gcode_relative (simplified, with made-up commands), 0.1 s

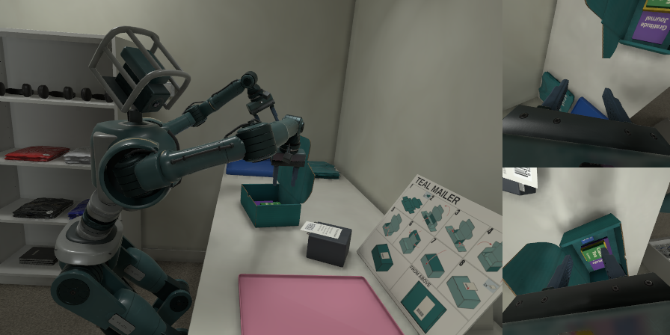R 514 -24 170, 3 21 -98, -99 15 0, 53. L 553 332 324, 50 1 -87, -87 -3 -50, 64. Base. Camera 128 -1064 502, 24 94 -25, 97 -23 7

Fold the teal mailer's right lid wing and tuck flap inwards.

T1 G91 G1 X2.8 Y-14.7 Z7.0 A2.6 B-0.2 C-2.0 S52.9
T2 G91 G1 X7.0 Y-18.1 Z6.0
